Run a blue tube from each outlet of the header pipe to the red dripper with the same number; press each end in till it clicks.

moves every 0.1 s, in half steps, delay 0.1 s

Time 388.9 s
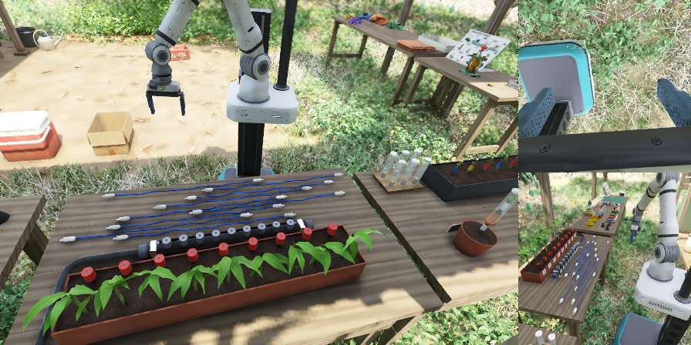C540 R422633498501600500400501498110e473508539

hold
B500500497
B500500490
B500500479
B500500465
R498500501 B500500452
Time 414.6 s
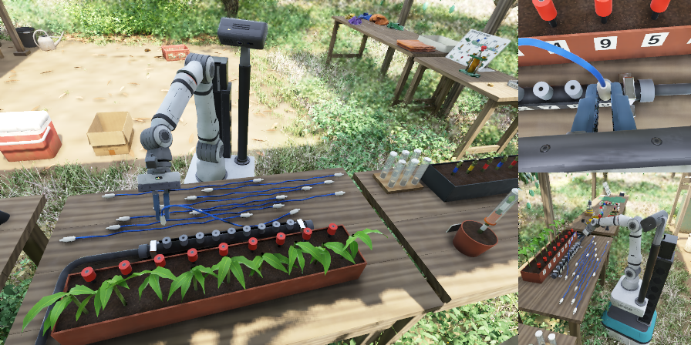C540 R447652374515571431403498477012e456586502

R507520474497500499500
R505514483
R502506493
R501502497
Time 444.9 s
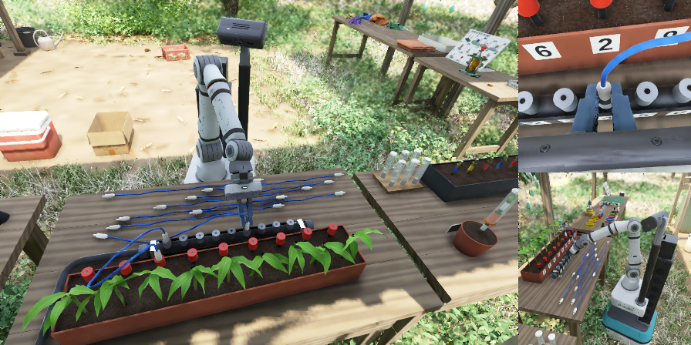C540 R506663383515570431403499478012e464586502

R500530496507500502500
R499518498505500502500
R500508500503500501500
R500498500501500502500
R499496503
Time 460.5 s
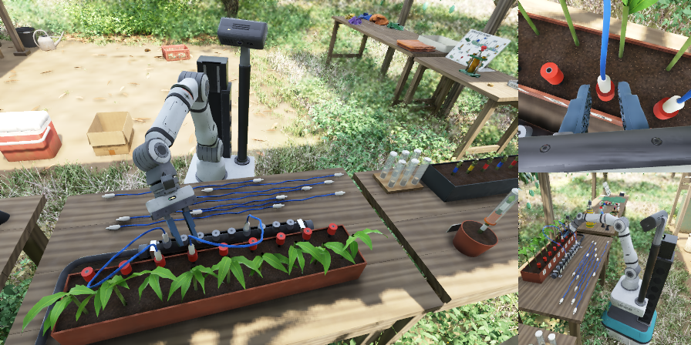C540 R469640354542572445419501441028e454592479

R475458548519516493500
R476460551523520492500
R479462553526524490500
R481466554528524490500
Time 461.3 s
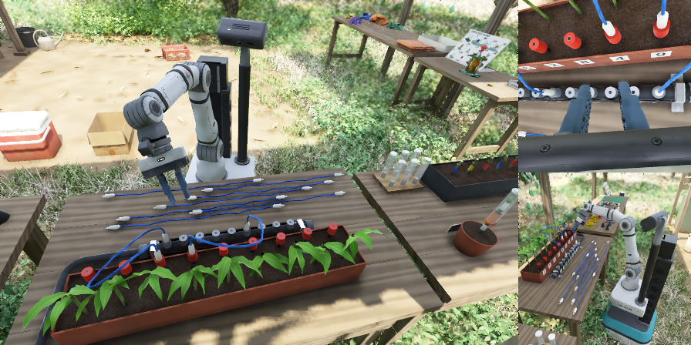C540 R463627374537584459408528473028e454589490

R530518553528524490500
R536524553528524490500
R539526554526524490500
R537526554527524492500
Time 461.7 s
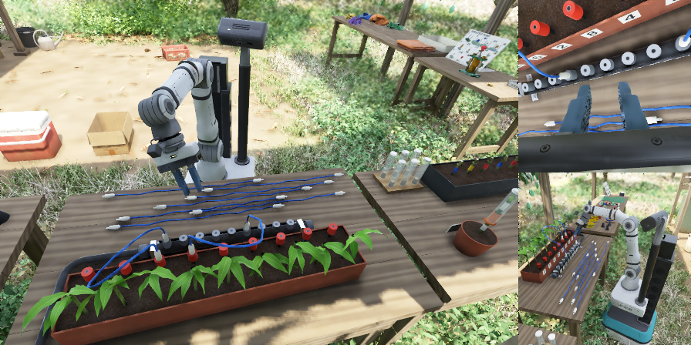C540 R471632387537588471408539500028e457587498

R536524553528524490500
R538524552528524490500
R539524554528524490500
R539524554528524490500
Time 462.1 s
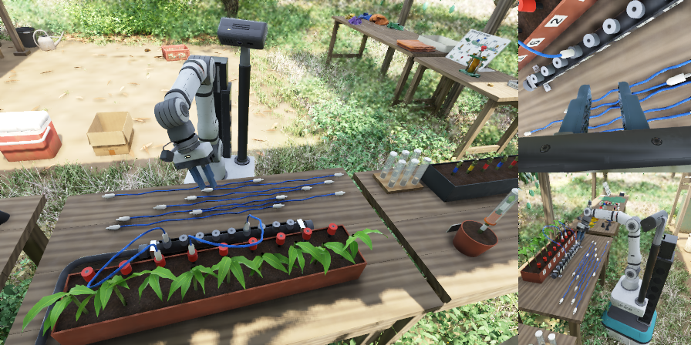C540 R478637398539590481412542523028e458586502

R538524552528524490500
R541524549526524490500
R544526544526524490495
R547526536528524490500
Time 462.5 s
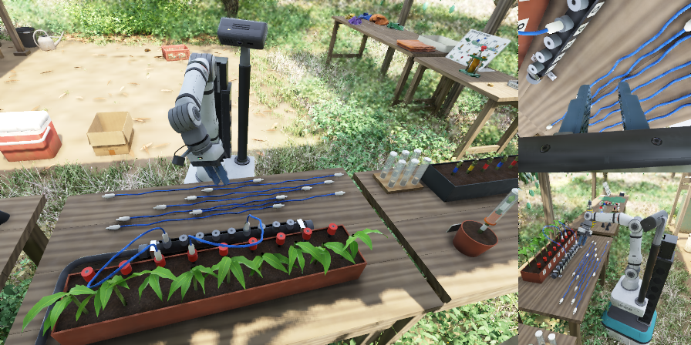C540 R488643410544590493423541550028e458586507

R553526527527524488500
R558528517526524488500
R560528512526524490500
R561528509528524490500
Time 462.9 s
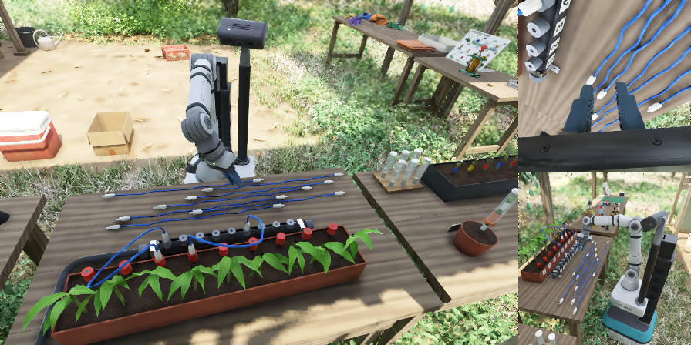C540 R500649414550587503437534570023e459586505

R560528508528524490500
R560528508526524490500
R561528509526524488500
R560528508526524488500
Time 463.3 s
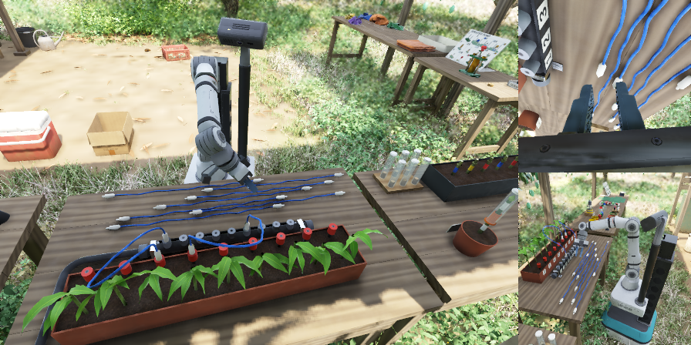C540 R514656416558581510454522586023e461587499

R556530507526524490500
R547538506524522491500
R536542506522520490500
R522546502518518491500
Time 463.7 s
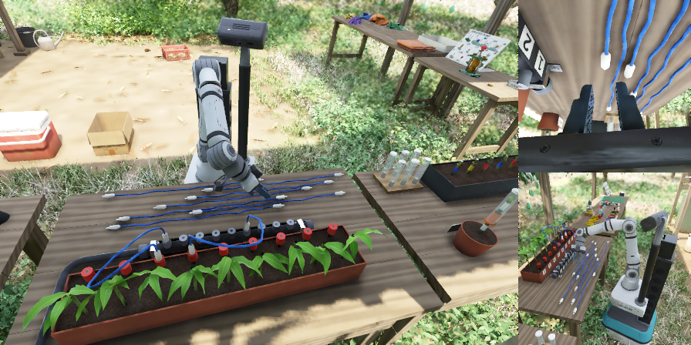C540 R524664417565574514471507595023e464588494

R511544500515514494500
R504534500509508497500
R500522500506504498500
R500510500
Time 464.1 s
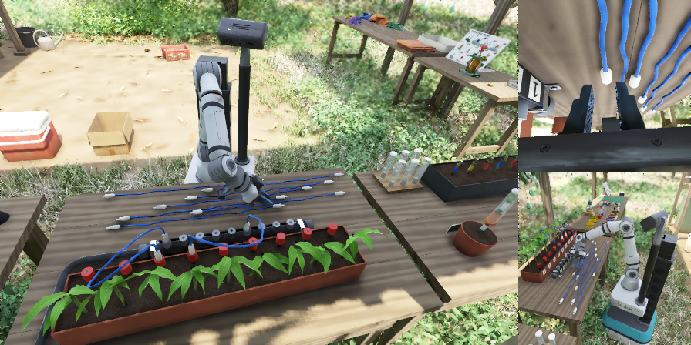C540 R526671418569571516478500597023e465589490

hold
R500500500500500500500
hold
R501500502
R510504505
R522510507
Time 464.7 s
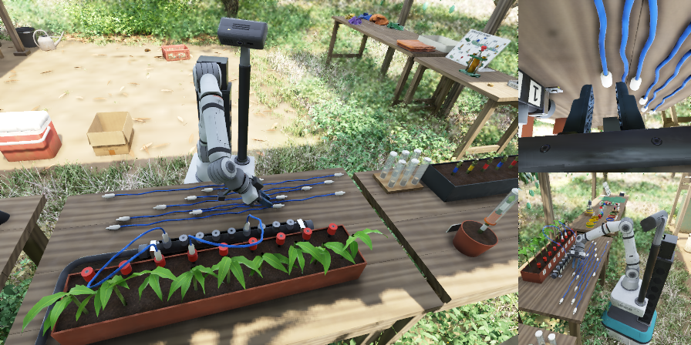C540 R526672418569571516478500598023e465589490

R533518507
R535522508499500498500
R526522507
R515520505
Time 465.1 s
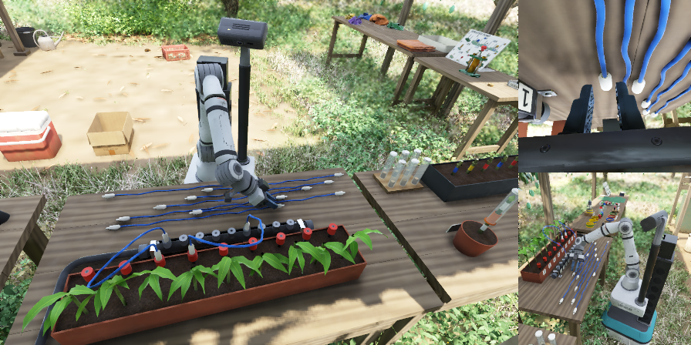C540 R532675419569571516478500598023e467589489

R509516501
R504512500
hold
R501504502
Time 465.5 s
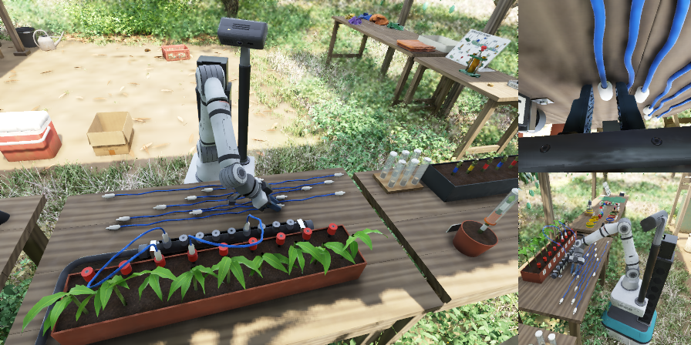C540 R534679420569570515478501598023e468590487

R501504502501500502477
hold
hold
hold
